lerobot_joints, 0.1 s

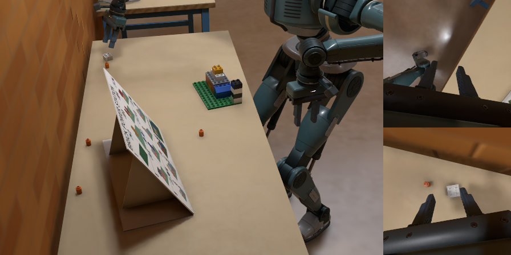R joints 96 77 -117 69 -78 46 -8, 498 -604 82, 41 -4 -91, -5 -100 2, 50. L joints 122 80 -124 116 -86 86 -74, 371 379 168, 0 0 -100, 95 -31 0, 39. Torso joints 333. Base. Camera 1271 1176 977, -45 -69 -58, -82 57 -4
{"right_j1.pos": 95.9, "right_j2.pos": 77.4, "right_j3.pos": -117.0, "right_j4.pos": 69.4, "right_j5.pos": -78.3, "right_j6.pos": 46.4, "right_j7.pos": -8.4, "right_grip.pos": 46, "left_j1.pos": 122.1, "left_j2.pos": 80.3, "left_j3.pos": -123.5, "left_j4.pos": 116.4, "left_j5.pos": -86.1, "left_j6.pos": 86.3, "left_j7.pos": -73.7, "left_grip.pos": 36, "t1.pos": 332.6, "forward.pos": 0.0, "left.pos": 0.0, "turn_left.pos": 0.0}

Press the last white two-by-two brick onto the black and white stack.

{"right_j1.pos": 91.7, "right_j2.pos": 75.2, "right_j3.pos": -116.5, "right_j4.pos": 64.1, "right_j5.pos": -73.2, "right_j6.pos": 43.2, "right_j7.pos": -12.0, "right_grip.pos": 46, "left_j1.pos": 122.0, "left_j2.pos": 80.3, "left_j3.pos": -123.5, "left_j4.pos": 116.4, "left_j5.pos": -86.1, "left_j6.pos": 86.3, "left_j7.pos": -73.7, "left_grip.pos": 36, "t1.pos": 332.7, "forward.pos": -0.2, "left.pos": 0.0, "turn_left.pos": 0.0}
